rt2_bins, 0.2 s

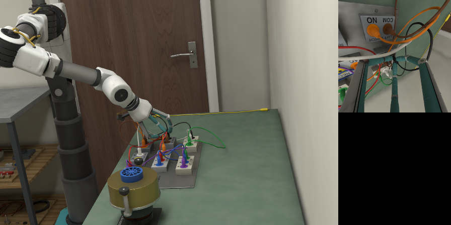R 445 -359 63, 47 47 -74, 45 60 67, 12, tips 0 -14 199, 9 6 198, -11 7 199. Base. Camera 516 -1955 664, -3 95 -31, 99 0 -11

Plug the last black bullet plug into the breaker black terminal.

0 128 127 128 128 128 114 255 128 128 128 128 128 128 128 128 128 128 128 128
